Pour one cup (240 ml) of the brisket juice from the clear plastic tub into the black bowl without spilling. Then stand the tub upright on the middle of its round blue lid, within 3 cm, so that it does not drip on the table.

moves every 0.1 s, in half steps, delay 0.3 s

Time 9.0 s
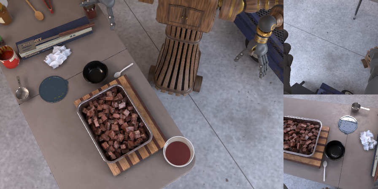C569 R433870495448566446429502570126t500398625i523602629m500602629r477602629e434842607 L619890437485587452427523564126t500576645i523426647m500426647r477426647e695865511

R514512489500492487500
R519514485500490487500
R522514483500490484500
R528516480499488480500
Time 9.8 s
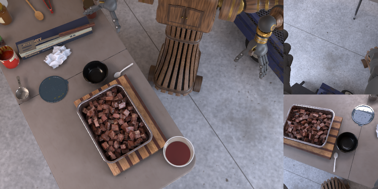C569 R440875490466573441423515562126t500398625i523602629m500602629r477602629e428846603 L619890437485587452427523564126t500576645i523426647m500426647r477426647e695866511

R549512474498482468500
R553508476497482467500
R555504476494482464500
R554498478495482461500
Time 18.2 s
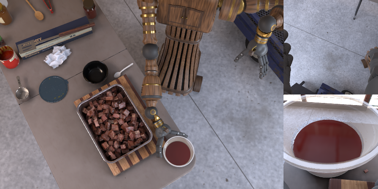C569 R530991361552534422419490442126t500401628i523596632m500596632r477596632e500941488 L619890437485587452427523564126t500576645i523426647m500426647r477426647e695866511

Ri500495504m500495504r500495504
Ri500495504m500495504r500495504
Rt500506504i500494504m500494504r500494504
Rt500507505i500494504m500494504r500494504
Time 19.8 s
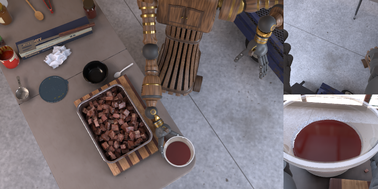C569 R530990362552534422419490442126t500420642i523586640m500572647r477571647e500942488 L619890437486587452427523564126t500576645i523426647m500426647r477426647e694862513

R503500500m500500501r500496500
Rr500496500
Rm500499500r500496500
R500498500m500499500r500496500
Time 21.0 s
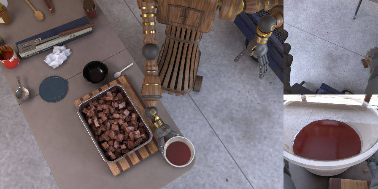C569 R530990362552534422419490442126t500421643i523584641m500570647r477560647e500942488 L619890437485587452427523564126t500576645i523426647m500426647r477426647e695866511

R497498500t500521498i500488504m500487499r500491499
Rt500510497i500491504m500494498r500496499
Rt500504496i500494501m500497498r500499499
Rt500504496i500491500m500495498r500495499
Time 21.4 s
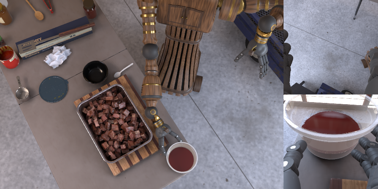C569 R531991362552534422419490442084t500452652i523568648m500553650r477541648e500941488 L619890437485587452427523564126t500576645i523426647m500426647r477426647e695866511

Rt500505495i500490498m500493498r500493498
R504498505t500503497i500490498m500493499r500492499
Rt500506496i500485497m500488498r500487499 L501498502
R498498501t500501498i500490498m500492499r500491500 L499500498
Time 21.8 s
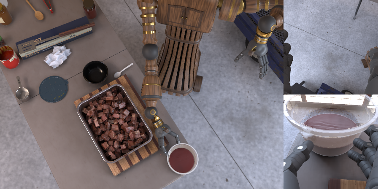C569 R530991361552534422419490442065t500462648i523559650m500544648r477536646e500942488 L619890437486587452427523564126t500576645i523426647m500426647r477426647e695866512

Ri500493499m500493500r500493501 L498500497
Rt500501500i500494499m500495500r500495500
Rr500496500
R501498502m500497500r500496500
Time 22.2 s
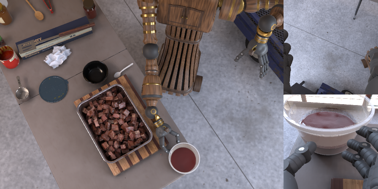C569 R531990362552534422419490442048t500467644i523546647m500533646r477524645e501943489 L619890437485587452427523564126t500576645i523426647m500426647r477426647e695864513

Ri500497500
R503498500t500504500i500496500m500496500r500496500 L502498503
Rt500505500i500496501m500496500r500496500
Rt500503501i500500501m500496501r500497501
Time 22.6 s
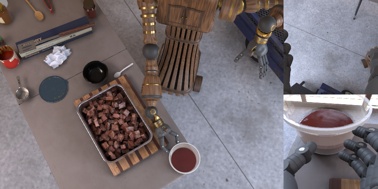C569 R530990362552534421419490442043t500468644i523541646m500529646r477519646e500943489 L619890437485587452427523565126t500576645i523426647m500426647r477426647e695864512

Rt500503501m500496500r500497501
Rt500503501i500501500m500496500r500496501
Rt500504501m500495500r500495500
Rt500505500m500495500r500495500
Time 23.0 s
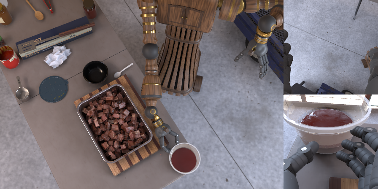C569 R530990362552534421419490442036t500472644i523539647m500525646r477515646e500942489 L619890437485587452427523564126t500576645i523426647m500426647r477426647e695865512

Rt500505500m500495500r500494500
Rt500506500m500495500r500495500
Rt500506500m500495500r500495500
Rt500506500m500495500
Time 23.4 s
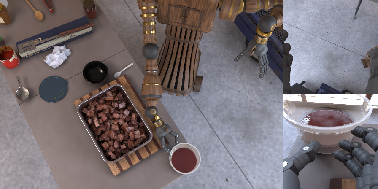C569 R530990362552534422419490442028t500474645i523540647m500520647r477510647e500942489 L619890437485587452427523564126t500576645i523426647m500426647r477426647e695865512

Rt500506500m500495500
Rt500506500m500495500
Rt500506500m500495500
Rt500506500m500495500
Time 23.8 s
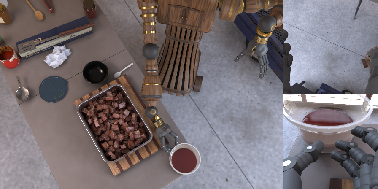C569 R531990362552534422419490442015t500481645i523540647m500514647r477505647e500942488 L619890437485587452427523564126t500576645i523426647m500426647r477426647e695865512

Rt500506500m500495500
Rt500506500m500495500
Rt500506500
Rt500507497i500496499m500497498r500497498
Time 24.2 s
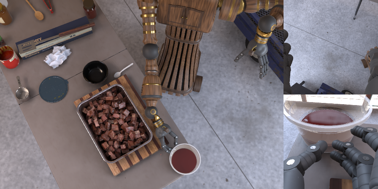C569 R530990362552534422419490442005t500486645i523540647m500509647r477504647e500942488 L619890437485587452427523564126t500576645i523426647m500426647r477426647e695865512

Rt500517491i500489499m500490496r500491496
Rt500512493i500492499m500492496r500494497
R500496503t500509496i500494500m500493498r500498499 Lt500492500i500508500m500508500r500508500
R496490508t500500498i500491500m500499498r500507501 Lt500488500i500512500m500512500r500512500
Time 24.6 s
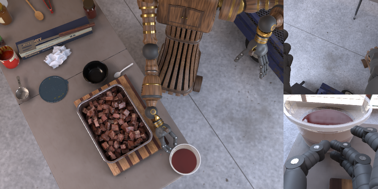C569 R530990362552534422419490442000t500491646i523539647m500506647r477504647e500942488 L619890437485587452427523564126t500576645i523426647m500426647r477426647e695865512

R493480513501498502500t500491501i500487501m500506500r500514503 Lt500489500i500511500m500511500r500511500
R489464519501494504500t500488501i500487500m500509499r500516502 L501498504t500491499i500511499m500511499r500511499
R485444522499492508500t500487501i500489500m500511500r500515501 Lt500493500i500511500m500511500r500511500
R481426521497488510500t500482501i500502500m500516500r500518501 Lt500494500i500511500m500511500r500511500
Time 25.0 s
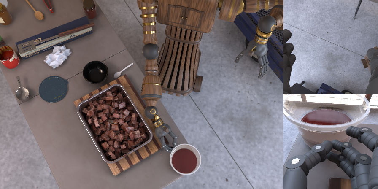C569 R530989363552534422419490442000t500493643i523529646m500508647r477501645e501946492 L619890437486587453427523564114t500567645i523435647m500435647r477435647e695865512

R476418521496484514500t500483500i500510500m500516500r500517500 Lt500494500i500512500m500512500r500512500
R469412522494480518500t500488500i500511500m500511500r500512500 Lt500493500i500512500m500512500r500512500
R460420530493476521500t500493500m500506500 Lt500492500i500512500m500512500r500512500
R449436538491472520500 Lt500491499i500512500m500512500r500512500
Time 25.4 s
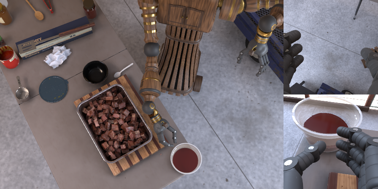C569 R527978367555537425424486437020t500481645i523519647m500518647r477518646e502950496 L619890437485587452427523564095t500560645i523447647m500447647r477447647e694863513

R439452546489472522500 Lt500490499i500512500m500512500r500512500
R432462546489472522500 Lt500490500i500505500m500505500r500505500
R428468547488472520500 Lt500489500i500505500m500505500r500505500
R425472547488472520500 L500500500t500490500
